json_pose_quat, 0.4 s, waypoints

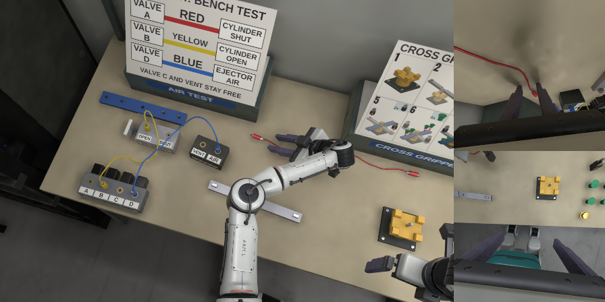R 301 -46 1118, 0 0 -100, 0 -100 0, 128. L 603 330 870, 14 69 -71, -98 20 0, 36. Base. Camera 130 309 2024, 31 13 -94, 39 -92 1
{"right": {"position": [0.301, -0.046, 1.118], "rotation": [0.001, -1.000, 0.000, 0.000], "gripper": 0.128}, "left": {"position": [0.603, 0.330, 0.870], "rotation": [0.295, -0.584, 0.716, 0.242], "gripper": 0.036}, "base": [0.000, 0.000, 0.000]}

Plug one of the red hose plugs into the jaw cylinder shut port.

{"left": {"position": [0.603, 0.362, 0.904], "rotation": [0.289, -0.603, 0.700, 0.250]}}
